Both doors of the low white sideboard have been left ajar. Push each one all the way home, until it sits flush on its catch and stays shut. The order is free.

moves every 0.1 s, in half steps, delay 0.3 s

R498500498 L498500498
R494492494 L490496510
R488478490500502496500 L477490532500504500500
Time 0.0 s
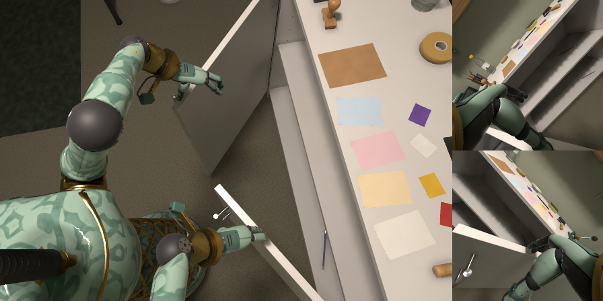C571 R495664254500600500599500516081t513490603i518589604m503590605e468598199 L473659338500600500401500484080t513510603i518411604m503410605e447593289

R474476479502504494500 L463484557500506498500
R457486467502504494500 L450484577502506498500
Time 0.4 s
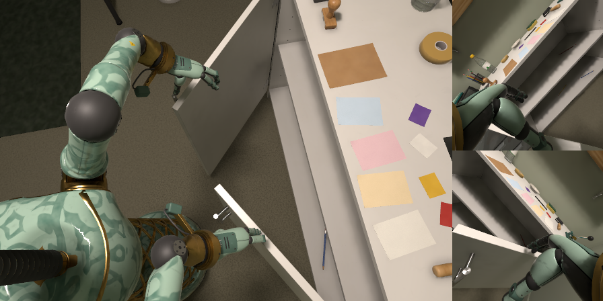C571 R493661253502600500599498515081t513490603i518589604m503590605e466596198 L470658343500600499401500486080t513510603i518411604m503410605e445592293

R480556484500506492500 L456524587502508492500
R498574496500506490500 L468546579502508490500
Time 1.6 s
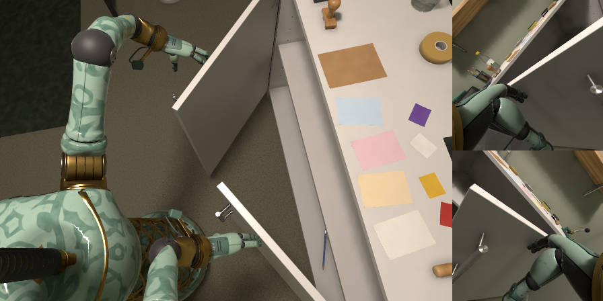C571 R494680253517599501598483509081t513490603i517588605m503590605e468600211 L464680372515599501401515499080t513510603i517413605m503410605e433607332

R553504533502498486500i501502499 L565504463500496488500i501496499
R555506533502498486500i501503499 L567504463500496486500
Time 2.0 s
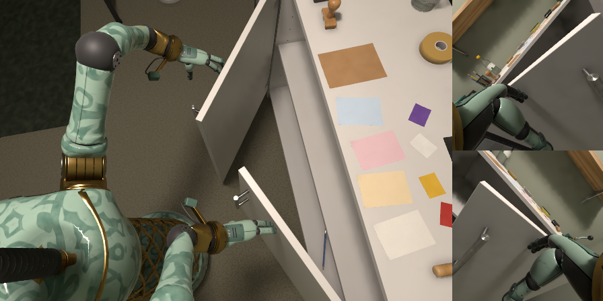C571 R504681260524597502597476510081t513490603i518588604m503590605e470604216 L476681365521598501402521497080t513510603i517412605m503410605e436605329

R550504523504498486500e528544505 L569504475502494484500e518518508
R548504517502498486500i499499501e524542506 L572504477502496484500i499500500e524524506
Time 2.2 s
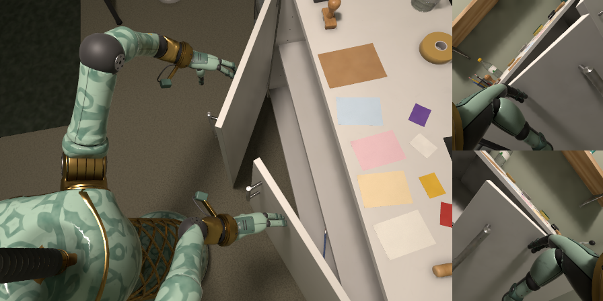C571 R510682264529596503595471511081t513490603i518590604m503590605e471607219 L484682361525597501403526495080t513510603i518411604m503410605e438605328

R544504515502496486500e522540504 L570504481502496486500e526528505
R542504511502498488500e518538504 L564504485502496486500e528530503
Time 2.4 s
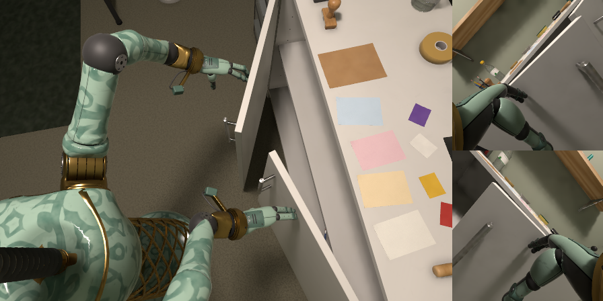C571 R517682267534594504593466511081t513490603i518591604m503590605e474611221 L492682359531595502405531493080t513510603i518410604m503410605e439606328

R538504509502500490500 L558504489500496488500i500501500
R534502509502498492500 L552502491500496490500
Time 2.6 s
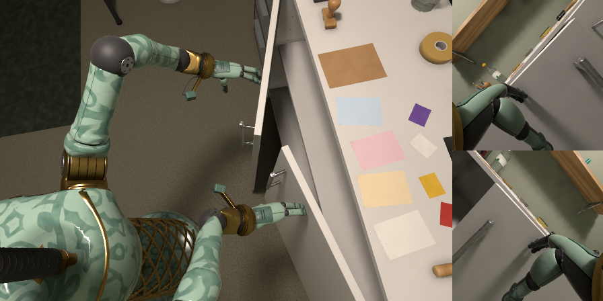C571 R522683269538592504591461512081t513490603i518590604m503590605e476615221 L501683357536593503407536492080t513510603i518410604m503410605e441608328

R532502507502498494500 L546500493502498490500
R532502505502498494500e514534500 L540500495502498492500
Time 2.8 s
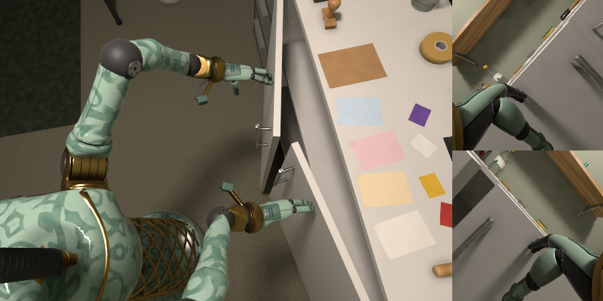C571 R527683271542591505590458512081t513490603i517589604m503590605e478619221 L508683355540592504409540490080t513510603i517410604m503410605e444610328

R530502505502498494500e514536498 L538502497502498492500
R530502503502500494500e508532504 L538502497502498494500
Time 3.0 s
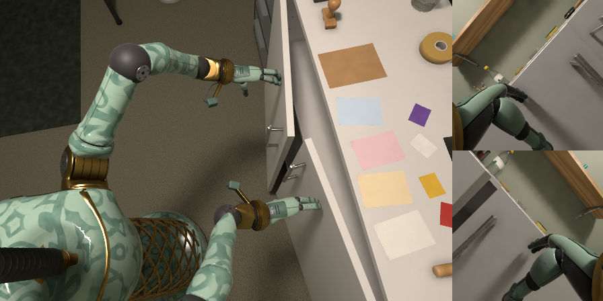C571 R530684272544590506589456513081t513490603i517589604m503590605e479621222 L513684355542591505410542489080t513510603i517411604m503410605e447613328

R526500503502500494500 L536500499500498494500
R522500502 L532498499500498494500
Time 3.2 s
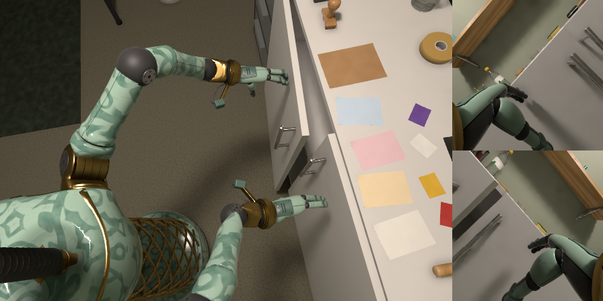C571 R535684273546589506588454513081t513490603i517589604m503590605e480624222 L519684355545589506412546489080t513510603i517411604m503410605e450615328

R516500502502498498500 L526500499
R512500500 L520498498502500498500
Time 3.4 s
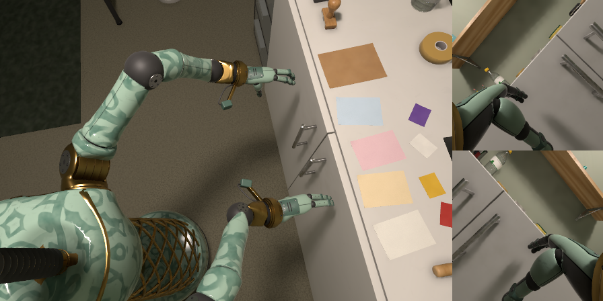C571 R539684274548588507587452513081t513490603i517589604m503590605e481627222 L523684355547588506413547488080t513510603i517411604m503410605e452618327

R510500498500500498500 L514498498
R510498498 L512498500
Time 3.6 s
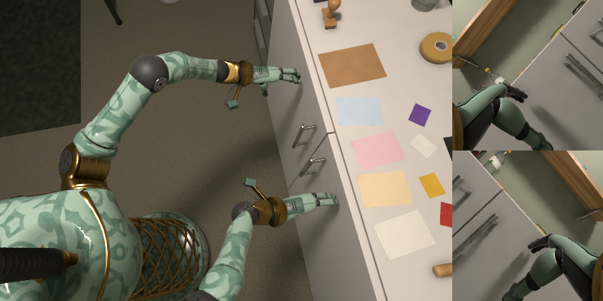C571 R541684274548587507586451513081t513490603i517589604m503590605e481629223 L527684355549587506414549488080t513510603i517411604m503410605e454620327

L508498500
R504502498
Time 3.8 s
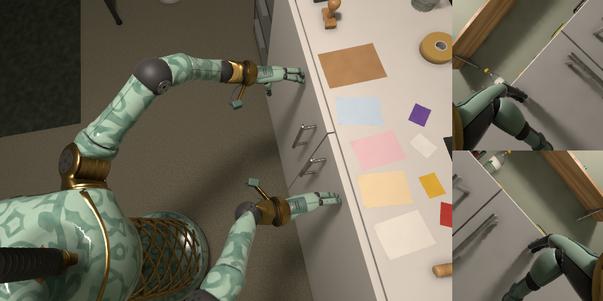C571 R543684275549587508586451513081t513490603i517589604m503590605e481630223 L530684356549587507414549488080t513510603i517411604m503410605e455622327

R504502498i501503499m500503500 Lm500496500
Li500497499m499495499
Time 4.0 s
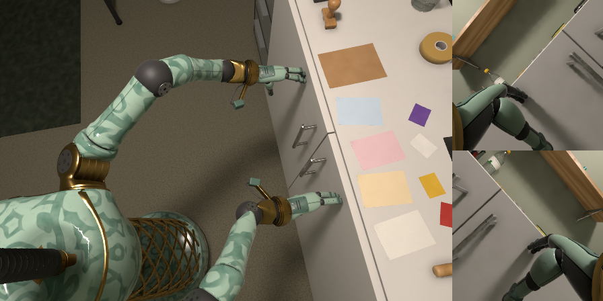C571 R543684275549587507586450513081t513490603i517587605m503588606e481631223 L530684356549587507414550488080t513510603i518413605m504413606e456623326

Ri501504499m500504499
R486502496i501505498m500505499 L486502496i500496499m499494499
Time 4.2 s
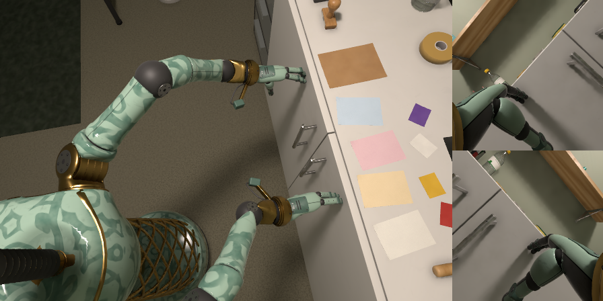C571 R543684275550587507586450513081t513490603i517587605m503587606e481631223 L530684356549587507414550488080t513510603i518413605m504413606e456624326

R458500491 L458500491m499493499
R424492488i500501500m500501500 L424492488m500497500
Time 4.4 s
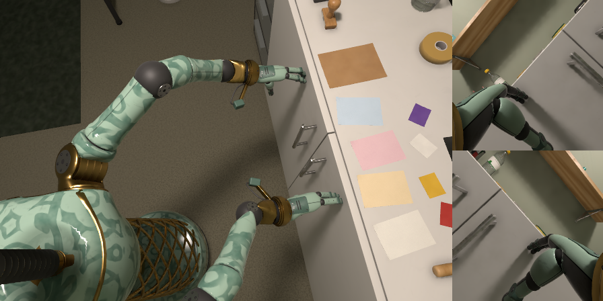C571 R543684275550586507585450513081t513490603i518587605m504587606e481631224 L530684356549587507414550488080t513510603i518414605m504414606e456624326

R398482482i499500500m500499500 L398482482i500501500m500501500
R396478482m500498500 L394478482m501503500
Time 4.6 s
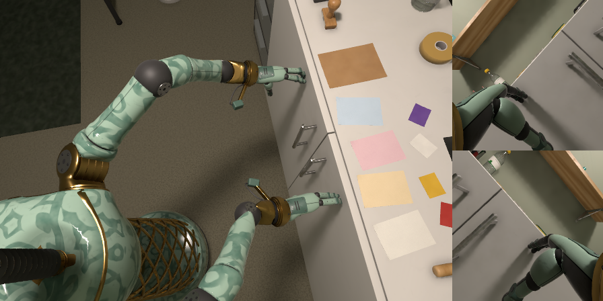C571 R542685274549587507586450513081t513490603i518590604m504591605e481631223 L529685356549587507414550488080t513510603i518410604m503409605e456623326

R408480484 L406478484
R440486489 L440486487
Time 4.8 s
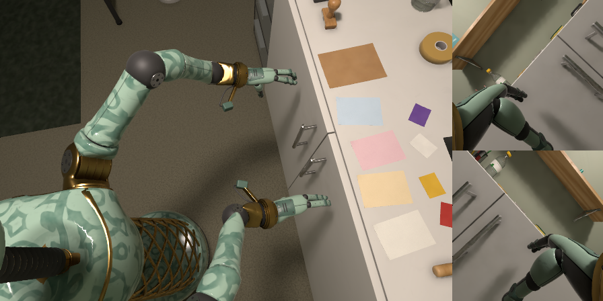C571 R533684273549587508586450513081t513490603i518589604m504591605e480626222 L520684354549587507414550488080t513511603i518409604m503407605e452618328

R476494494 L476494492
hold
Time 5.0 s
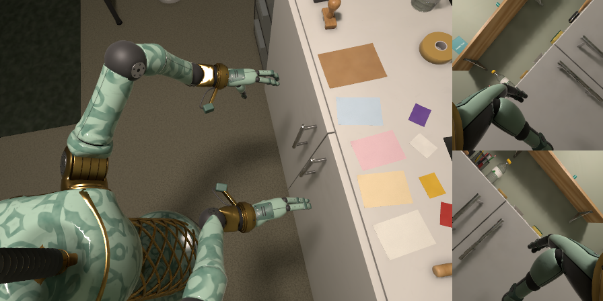C571 R522681271550586508585449513081t513489603i517590604m504590605e479620221 L509681352550586507414550488080t513511603i518411604m503409605e446611328

R498500498
hold
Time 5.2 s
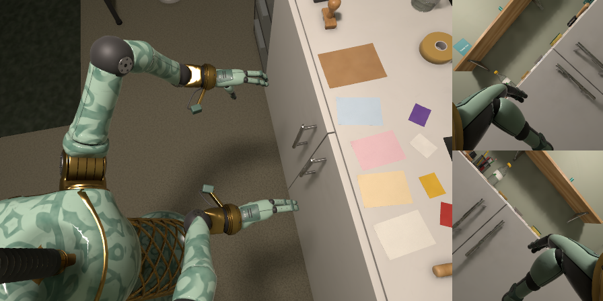C571 R516680270550586508585450513081t513489603i517589604m504590605e477617221 L503680351550587507414550488080t513511603i518411604m504410605e441608328

hold
L496498496
